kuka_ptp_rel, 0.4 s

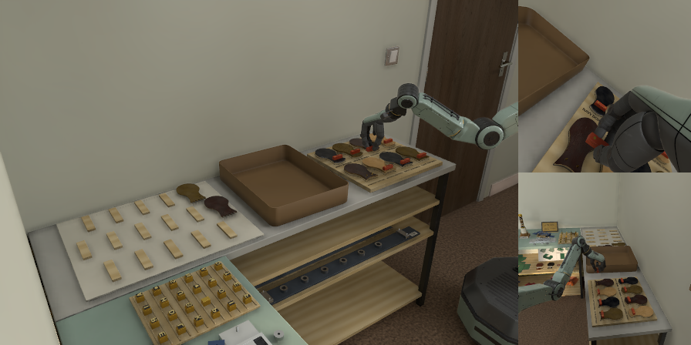R joints 29 52 71 -32 -100 47, 670 -440 162, 0 0 -100, 2 -100 0, 8, tips 19 43 148, 30 71 149, 7 70 149, -13 52 67. Torso joints 564. Base. Camera 1877 723 879, -45 -77 -45, -86 52 -2

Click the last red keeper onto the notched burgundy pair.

PTP_REL {A1 -0.09, A2 -1.26, A3 -0.19, A4 0.23, A5 1.31, A6 0.75}
GRIP(0.0)
SET_thumb({thumb_x 1.3, thumb_y 0.1, thumb_z -0.1})
